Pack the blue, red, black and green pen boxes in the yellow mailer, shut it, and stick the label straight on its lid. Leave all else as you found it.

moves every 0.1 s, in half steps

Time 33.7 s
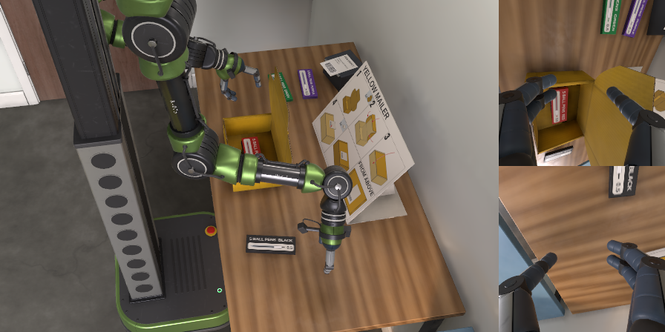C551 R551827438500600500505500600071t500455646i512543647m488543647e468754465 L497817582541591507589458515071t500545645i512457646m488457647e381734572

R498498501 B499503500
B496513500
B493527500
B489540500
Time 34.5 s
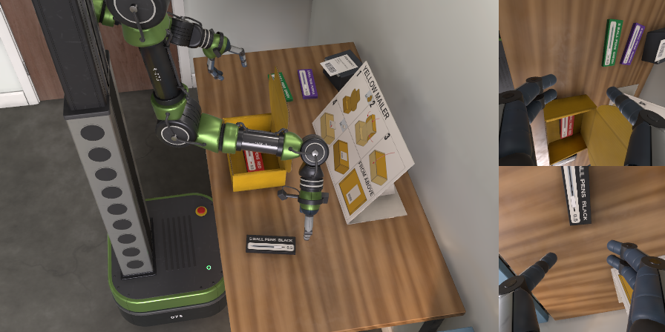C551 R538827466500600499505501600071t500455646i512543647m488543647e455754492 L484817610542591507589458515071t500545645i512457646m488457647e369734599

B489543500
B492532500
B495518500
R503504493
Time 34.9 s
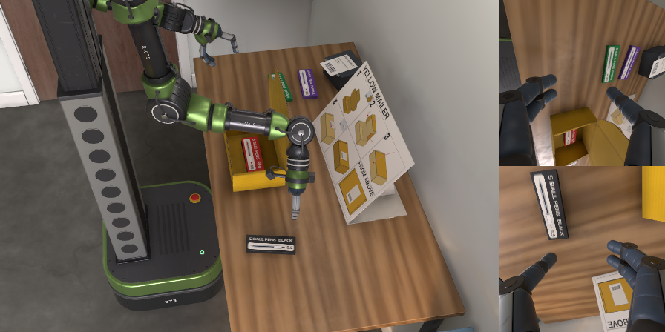C551 R532827479501600499505501600071t500455646i512543647m488543647e449754506 L478817624542591506589458515071t500545645i512457646m488457647e363734614

hold
hold
hold
hold
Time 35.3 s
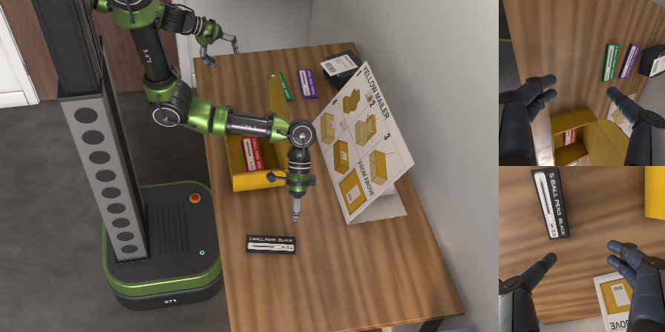C551 R533828478500600500505500600071t500455646i512543647m488543647e449754506 L478817622541591507590458515071t500545645i512457646m488457647e363734613

hold
L505504504
L515508502501498502500
L535516500500496504500
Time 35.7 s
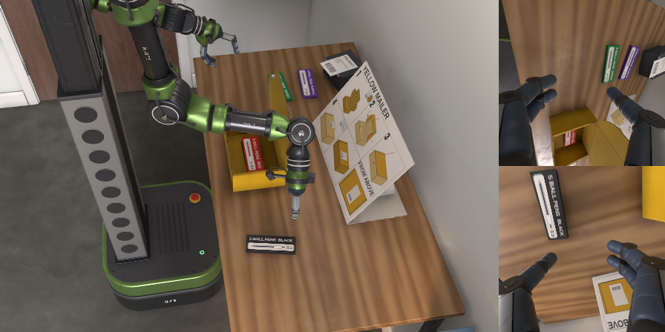C551 R532827479500600500505500600071t500455646i512543647m488543647e449754506 L479818624541591507589458515071t500545645i512457646m488457647e364735614

L550524502500494507500
L565530503499494510500
L576536505498494515500
L580536505497494518500
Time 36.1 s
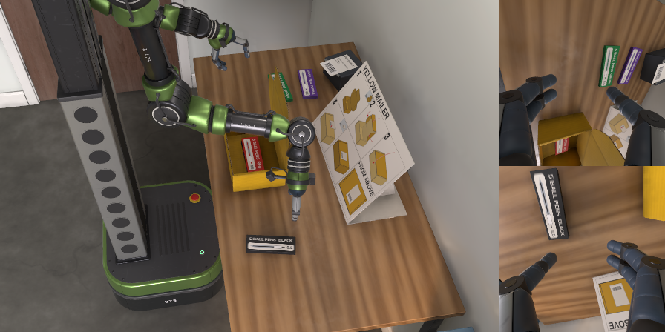C551 R532827478500600500505500600071t500455646i512543647m488543647e449754506 L489823624536593508591463519071t500545645i512457646m488457647e374742615

L583536506497494518500
L583534506495494519500
L584534508496496521500
L584532508495496522500
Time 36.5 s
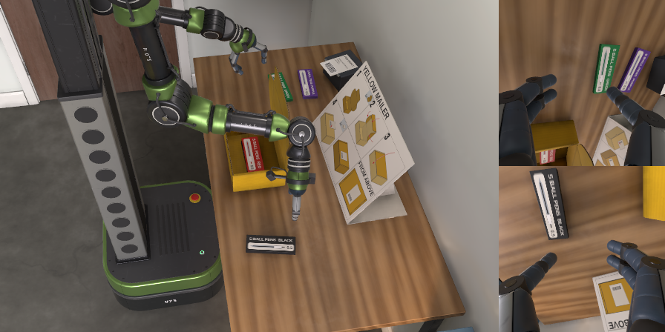C551 R532827479500600500505500600071t500455646i512543647m488543647e449754506 L504829625525597507594475523071t500545645i512457646m488457647e392750615

L583532510495498522500
L583532510493498523500
L582532511492498521500
L577528512494498520500
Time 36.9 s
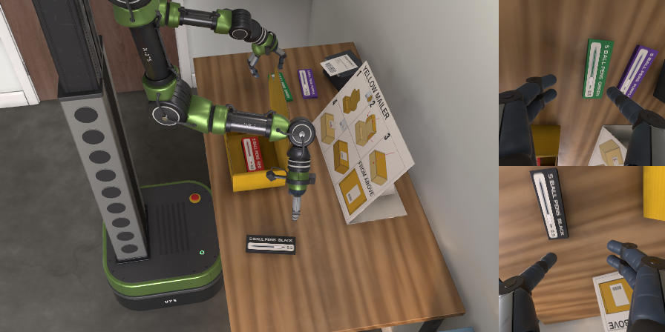C551 R532827479500600500505500600071t500455646i512543647m488543647e449754506 L518835627511599503596488525071t500545645i512457646m488457647e413754615

L567524511493498519500
L550516509495500515500
L534510505497500511500
L516504504499500505500
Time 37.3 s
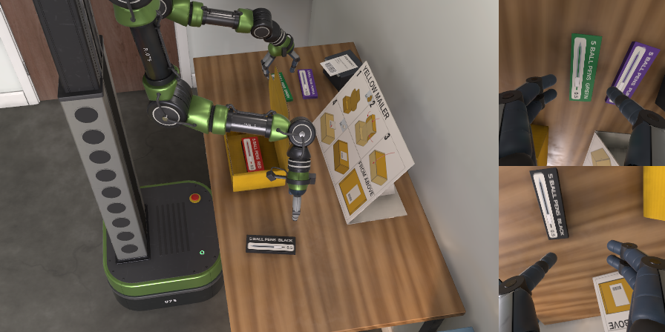C551 R533827479500600500505500600071t500455646i512543647m488543647e449754506 L527839628502600500597498525071t500545645i512457646m488457647e429755617

L505502501
hold
hold
hold
